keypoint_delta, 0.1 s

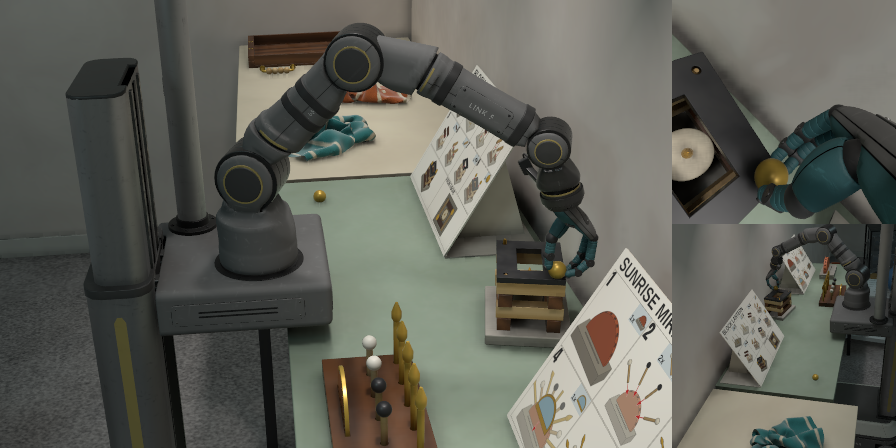R 335 700 1337, -35 94 -3, 93 35 6, 21, tips 11 22 104, 17 56 105, 3 54 105. Base. Camera 836, -1 42 91, 100 3 0

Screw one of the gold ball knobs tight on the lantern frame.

R498500481521506547489495525t505532486i500478491m501490495 B500500500
